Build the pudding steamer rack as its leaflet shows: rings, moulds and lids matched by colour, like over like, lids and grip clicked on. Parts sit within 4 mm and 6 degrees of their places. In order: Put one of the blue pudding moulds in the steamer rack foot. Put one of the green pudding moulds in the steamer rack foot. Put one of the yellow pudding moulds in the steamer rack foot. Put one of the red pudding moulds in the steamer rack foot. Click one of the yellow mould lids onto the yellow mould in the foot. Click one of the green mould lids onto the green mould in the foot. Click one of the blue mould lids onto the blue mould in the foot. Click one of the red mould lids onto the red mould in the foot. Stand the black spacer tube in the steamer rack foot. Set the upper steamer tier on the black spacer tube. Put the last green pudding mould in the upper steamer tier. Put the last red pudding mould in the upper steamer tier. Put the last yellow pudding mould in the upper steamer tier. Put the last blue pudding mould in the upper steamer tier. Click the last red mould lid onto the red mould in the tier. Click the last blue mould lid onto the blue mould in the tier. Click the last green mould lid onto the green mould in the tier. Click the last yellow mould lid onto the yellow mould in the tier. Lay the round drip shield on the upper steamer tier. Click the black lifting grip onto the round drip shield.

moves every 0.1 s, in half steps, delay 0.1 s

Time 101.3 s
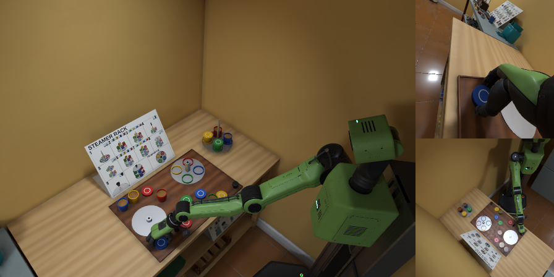C543 R460810414500600500403500477052t515513624i524581626m506581625r490541557e553745429

R500460500500498500500
R500436500500496500500
R499422513500500500500
R497420540500508500500
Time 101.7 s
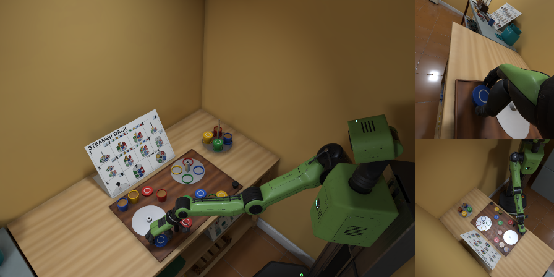C543 R460802414500600500403500476052t515513624i524580626m506581625r490542556e555746428

R497438571500516500500
R498468596500524500500
R502492608500528500500
R503498614500530500500
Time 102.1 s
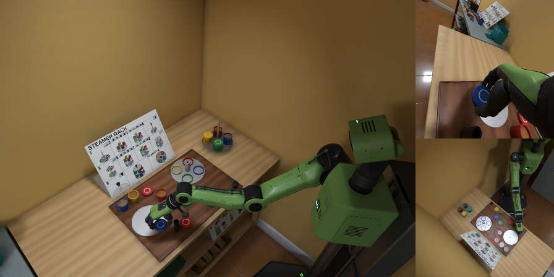C543 R459790427500600500401500486052t515513624i524580626m506581625r490542556e555748433

R508498613500532500500
R512498612500532500500
R518498613500530500500
R521496614502530499500
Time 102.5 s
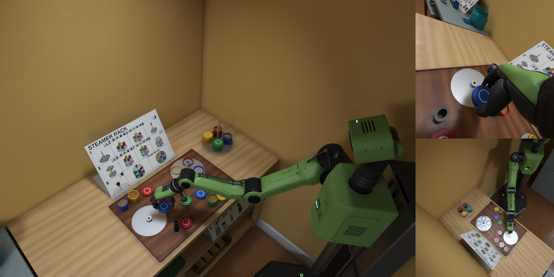C543 R460789450500600500400500509052t515513624i524580626m506581625r490542556e557750444

R525496613500532500500
R528496610500532500500
R534498609500532500500
R537498609500532500500
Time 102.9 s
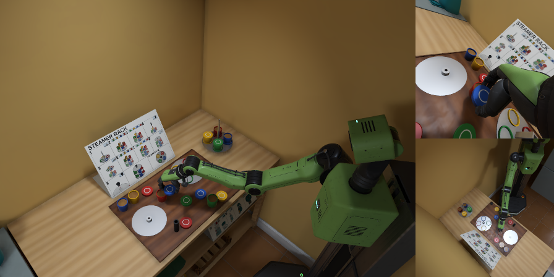C543 R465789473500600500405500531052t515513624i524580626m506581625r490542556e560751456

R542498608500532500500
R545496606500534500500
R550496602500534500500
R553496600502534499500
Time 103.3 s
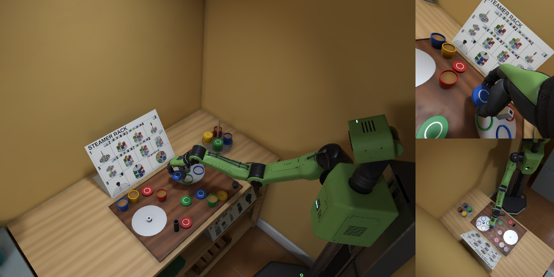C543 R473788496500600500415500553052t515513624i524580626m506581625r490542556e565752467

R557496599502536499500
R561498597500536500500
R564498592500536500500
R566496588500538500500
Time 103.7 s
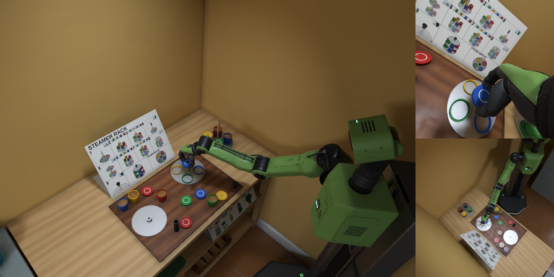C543 R484788516500600500432500573052t515513624i524580626m506581625r490542556e572751478

R567496582500538500500
R568496579502538499500
R566496573502536499500
R567496568500536500500
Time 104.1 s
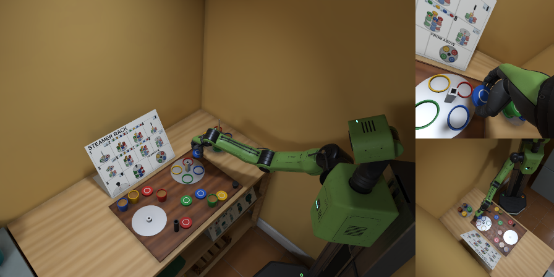C543 R498787534500600500455500589052t515513624i524580626m506581625r490542556e579750487

R566498563500538500500
R565498559500538500500
R563496553499538498500
R562496549499536498500
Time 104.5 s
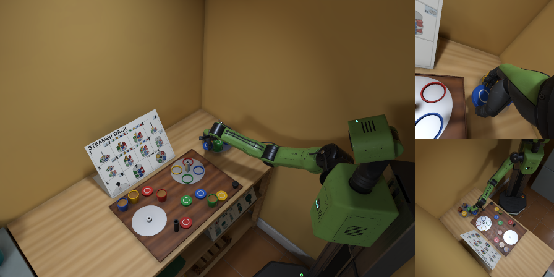C543 R511787548499600500480500598052t515513624i524580626m506581625r490542556e584748494

R561496547502536499500
R561498543502538499500
R559498541500538500500
R558498539500538500500
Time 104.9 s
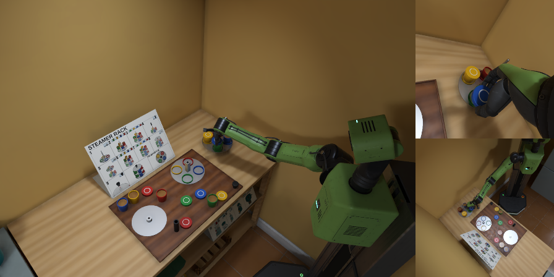C543 R523786558500600500508500600052t515513624i524580626m506581625r490542556e588745499

R558498547500536500500
R561496560500534500500
R552500571
R534506577500498500500t502518498i500491499r500501499
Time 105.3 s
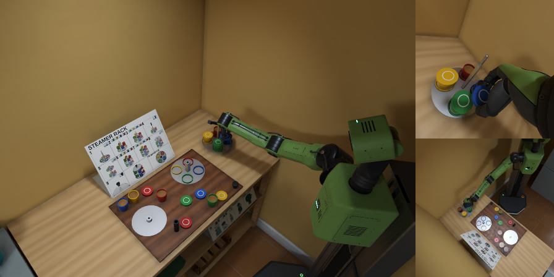C543 R535786568500600500534500594052t515513624i524580626m506581625r490542556e589740503

R517518561500484500500
R506532533500484500500
R499532508503488500500
hold
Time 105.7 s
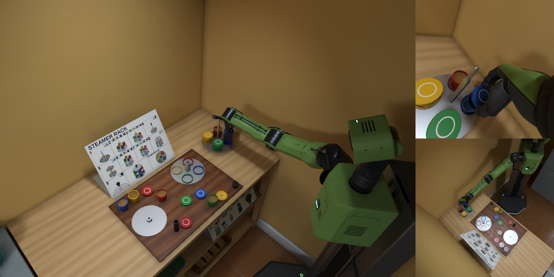C543 R540790581500600499529501596052t515513624i525580626m506581625r490543555e586734505

R499504498
R500498500500500500500
hold
hold
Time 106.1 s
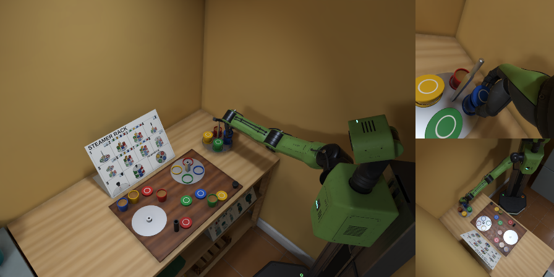C543 R540792581500600500527500596052t515513624i525580625m506581625r490543555e587735505

hold
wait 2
R499514498500496500500t502523496i498489499m499488498r500500501
R498526497500494500500t503538490i498482497m499481495
R498530497500492500500t504547484i498477495m499477493
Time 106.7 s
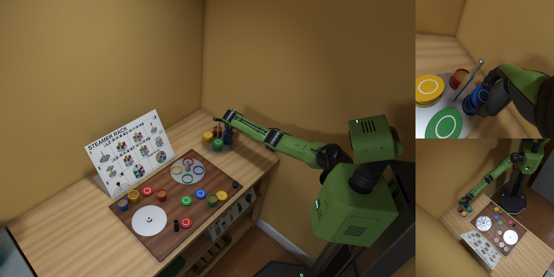C543 R540793581500600500526500597052t515513624i524580626m506581625r490543556e586735505

R499526498500492500500i498476495
R500516500t504547483i497475494m500475492
hold
Rr500500499
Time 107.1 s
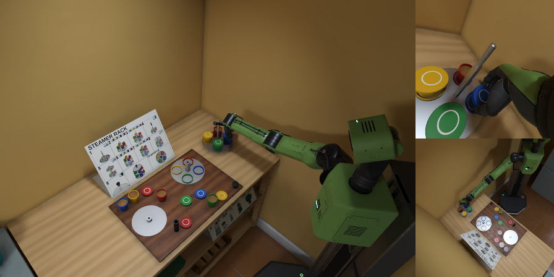C543 R539798581500600500521500598051t516514624i524580625m505580625r490543556e586736504

hold
R500504500
R500512500500496500500
R500520500500494500500
R502528499500492500500
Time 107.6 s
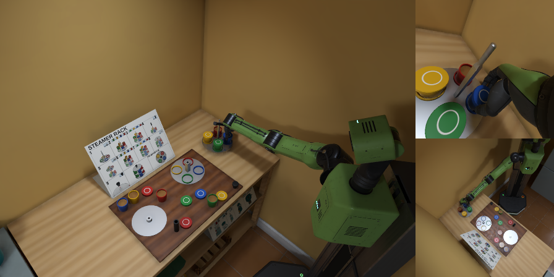C543 R539798581500600500519500598050t515514624i524579625m505580625r490543555e586736504

R502534499499492498500
R500534497
R500532497
hold
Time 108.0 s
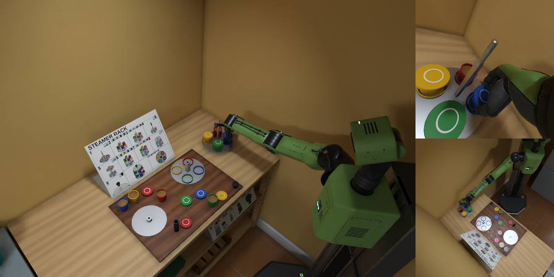C543 R539799581499600501516499599050t515513624i523578625m505579624r490543555e585736504

hold
R502518496498504497500
R502506496496508498500
R502490499497510500500
R500474497499510498500
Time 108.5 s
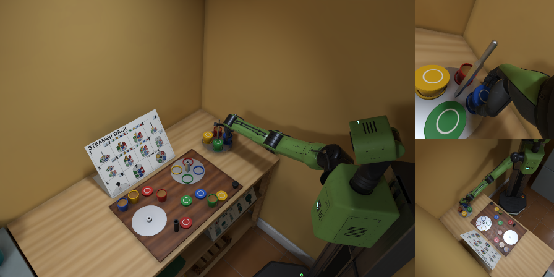C543 R539799581500600501518500598050t515514624i524578625m506580624r490543555e586736504

R502462499500510500500
R502462499500508500500
R502476499
R499492498500502500500
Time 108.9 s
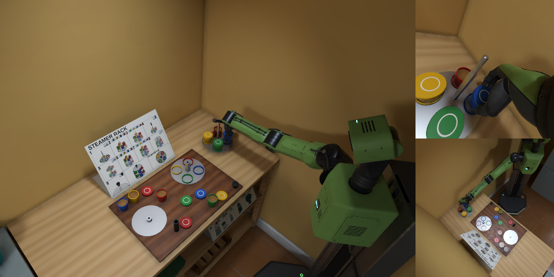C543 R539793581500600500525500597050t515513624i524578625m506580625r490543555e586736505

hold
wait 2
R500498500
R500498500
hold
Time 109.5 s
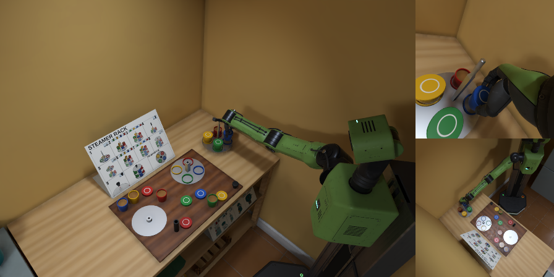C543 R539792581500600500526500597050t515513624i524578625m506580625r490543555e586735505

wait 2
Rt506548483
hold
R499498498
hold
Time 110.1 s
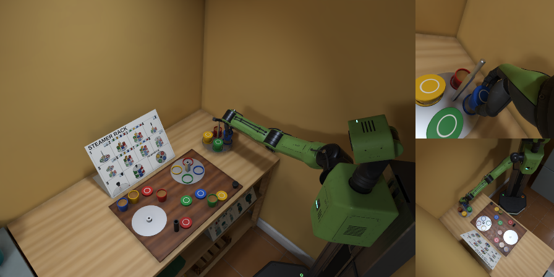C543 R539792581500600500526500597050t516513624i524578625m506579625r490543555e586735505

hold
hold
R502514499500498500500
R502528499500494500500
R502532499500492500500
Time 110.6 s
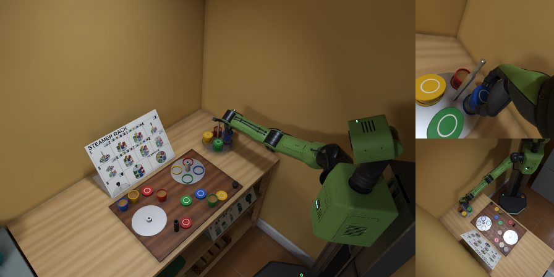C543 R539793581500600500525500597050t516513624i524578625m506579625r490543555e586736505

R500528500500494500500t502538490i498482497m500482495
R500516500500496500500t501513499i499494500m500494499
Rt500499500i500501500m500501500
R499502498t500498500i500502500m500502500
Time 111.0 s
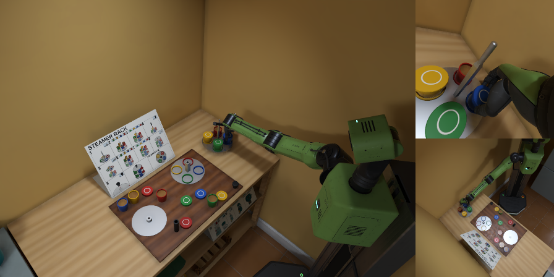C543 R539798581500600500521500598052t516513625i523579625m505580625r490543555e586737504

Rt500498500i500503500m500503500
Rt500497499i500504500m500504500
Rt500491499i500510500m500510500r500498504
Rt499494500i500507500m501507500r500499505
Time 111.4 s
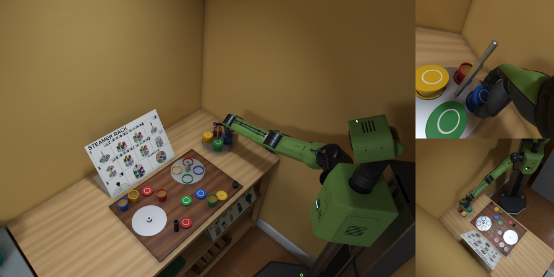C543 R539799580500600500521500598058t516509624i523582625m505583625r490543555e586737504

Rt499497500i500502500m501502500r500500506
Rt499501500r500499506
Rt499502500
Rr500498504
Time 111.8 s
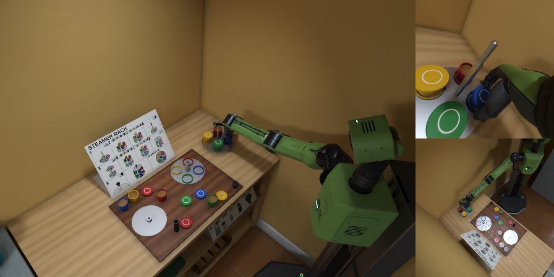C543 R539799580500600500521500598069t516504624i523588625m506589625r490542562e586737504

hold
Rt500501500r500500501
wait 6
R500482500500504500500
R499462498500510500500
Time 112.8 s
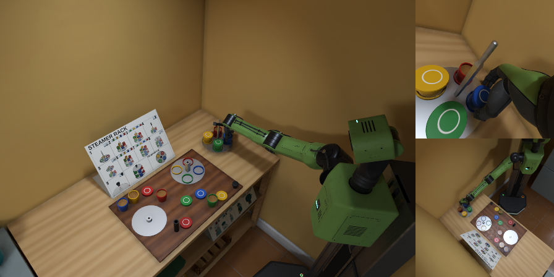C543 R539799580500600500521500598067t515506624i523588625m506588625r490540566e586737504

R499444486500520500500
R500440466500526500500
R500458436500530500500
R496482409500528500500
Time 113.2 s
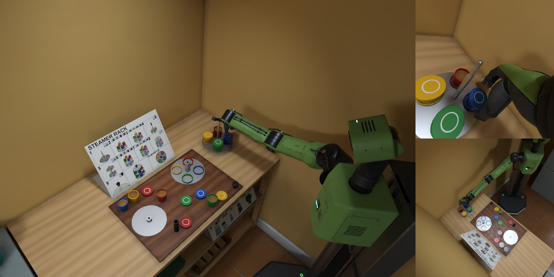C543 R539789577500600500533500594067t515506624i524588625m506588625r490540566e588737505

R484498396499512498500
R473502398499492498500
R465506414499474498500
R462506434497466500500
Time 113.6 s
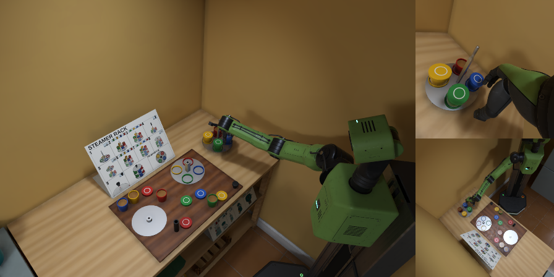C543 R536786558500600501541499591067t515506624i524588625m506588625r490540566e593745501

R460506448497462500500
R458506456500462500500
R457506457500462500500
R457504457500462500500
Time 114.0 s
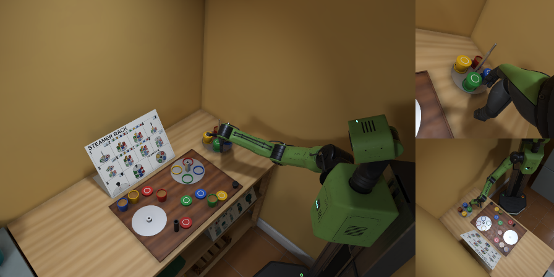C543 R529787546500600500516500599067t515506624i524588625m506588625r490540566e595751497

R455506456500462500500
R454506454500462500500
R454506450500462500500
R453506445500462500500
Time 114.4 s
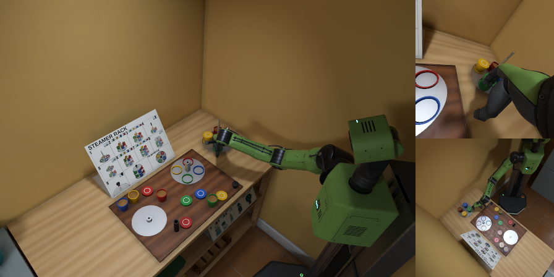C543 R520788537500600500488500599067t515506624i524588625m506588625r490540566e594754493

R454506440500462500500
R453504438500462500500
R453506435500464500500
R452506431498464501500
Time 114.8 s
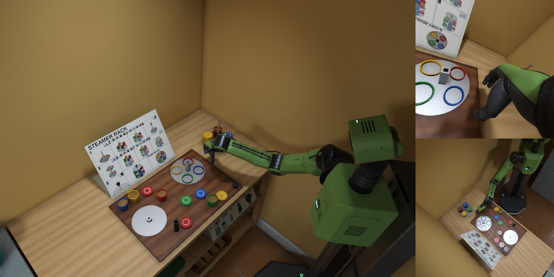C543 R511789525500600500461500592067t515506624i524588625m506588625r490540566e591758487

R453508425500462500500
R455508421500462500500i500501500
R457506417500462500500
R457506413500462500500
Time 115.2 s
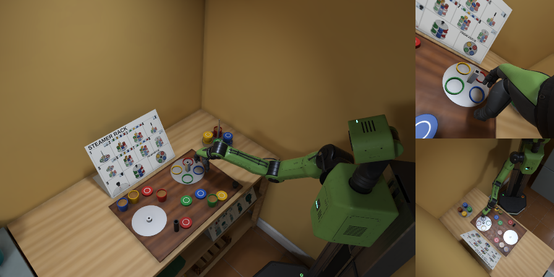C543 R501791510500600500438500578067t515506624i524588625m506588625r490540566e588762479

R459508409498462501500
R462508404498462501500
R466508401500462500500
R469508399500462500500
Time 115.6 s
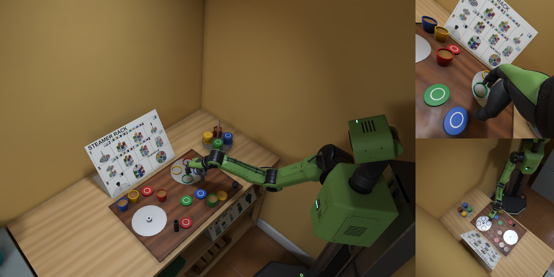C543 R493792491500600500419500558068t515506624i524588625m506588625r490540566e584765468

R471508395498464501500
R476508392498464501500t500499500m500501500
R480508391500462500500
R486510389500462500500
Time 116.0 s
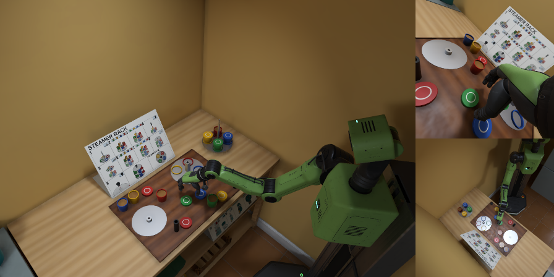C543 R487794470500600500406500534068t515506624i524588625m506588625r490540566e580767455

R489510389500464500500
R494508396500466500500
R497506418500472500500
R499504441500482500500
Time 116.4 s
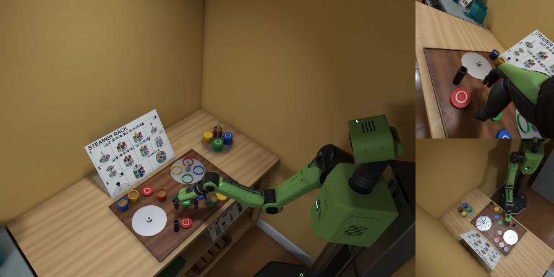C543 R485796448500600500400500508069t515505624i524588625m506589625r490540566e579768442

R499502468
R501500487500498500500
R500500497500500500500
hold
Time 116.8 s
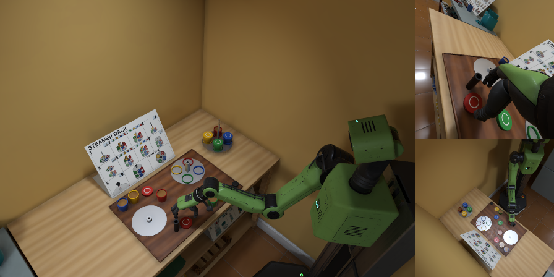C543 R485796440500600500400500499069t515505624i524588625m506589625r490540566e579769437

hold
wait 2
R500518500
R500536500
R501554502
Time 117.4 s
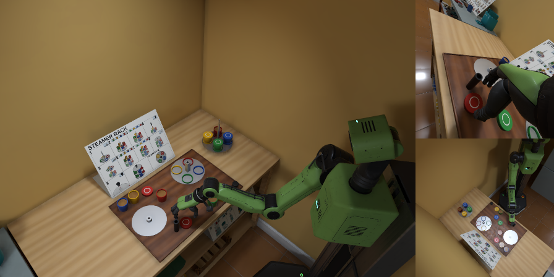C543 R485797440500600500400500499069t515505624i524589625m506589625r490540566e579769437

R501556502500502500500
R502548499
R500532500
R500516500
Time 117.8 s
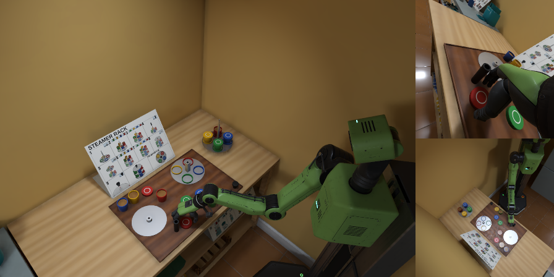C543 R485808440500600500400500500069t515505624i524589625m506589625r490540566e581770437

hold
hold
Rt500505500i500496500m500496500
Rt500513500i500488500m500488500
Rt500513500i500488500m500488500
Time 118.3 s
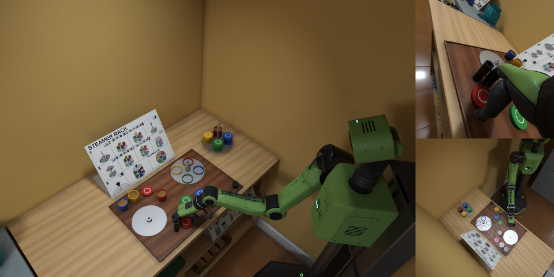C543 R485810440500600500400500500067t515506624i524588625m506589625r490540566e582770437

Rt500511500i500488500m500488500
Rt500503500i500499500m499500500
Rt501511499i499497499m500498499r500500498
Rt502519498i499495499m500496499r500500497
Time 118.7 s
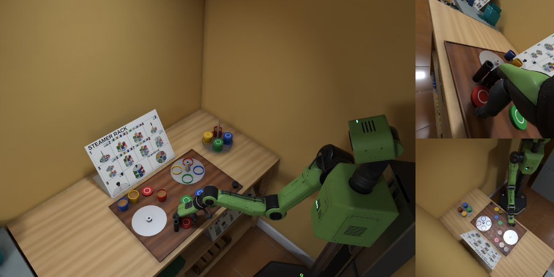C543 R485810440500600500400500500054t515511625i524579626m506580626r490540566e582770437

Ri499492499m500493498r500500497
Rt501519497i499490499m500491498r500500497
Rr500500497
Rr500500497
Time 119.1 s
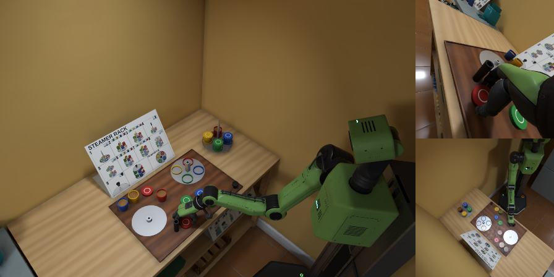C543 R485810440500600500400500500052t515513624i524581625m506581625r490540562e582770437

Rr500500497
hold
R500498500r500501497
R500486500
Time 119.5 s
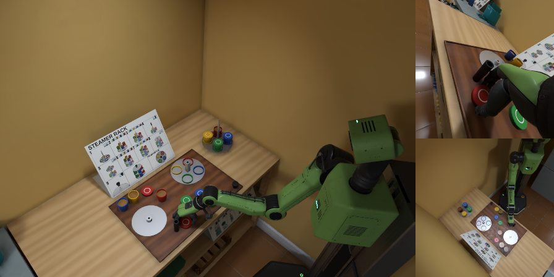C543 R485810440500600500400500500052t515513624i524581625m506581625r490540559e582770437

R500470500
R499450498r500501499
R503438500500498500500
R516434505500500500500
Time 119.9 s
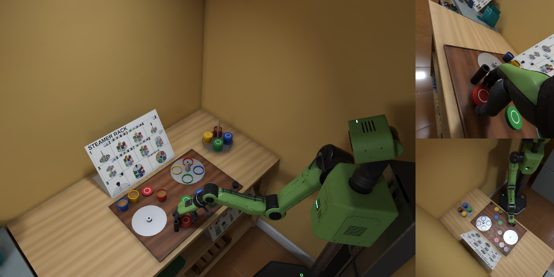C543 R485805440500600500400500500052t515513624i524581625m506581625r490542556e581770437

R531438509500502500500
R537452510500504500500
R529470509
R515488504
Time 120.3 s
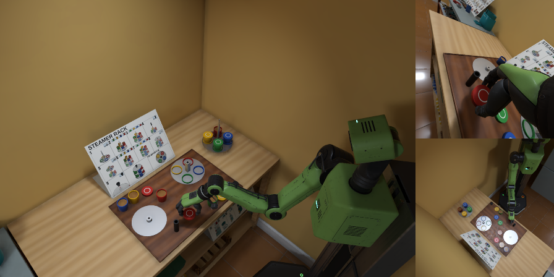C543 R490792442499600500400499501052t515514624i524581625m506581625r490542556e582770438

R504496502
R500500500499500498500
hold
hold
